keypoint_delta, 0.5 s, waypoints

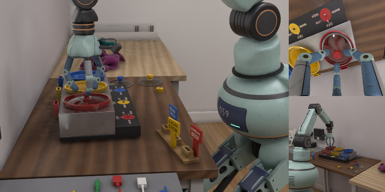R -161 321 1031, 0 100 -1, -66 -1 -75, 43, tips 0 -30 146, 25 15 147, -25 15 147. Base. Camera 456, 0 32 95, 100 0 0

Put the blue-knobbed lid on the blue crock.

R515472609520500484482501520t500501500i501501499m500500500 B500500500
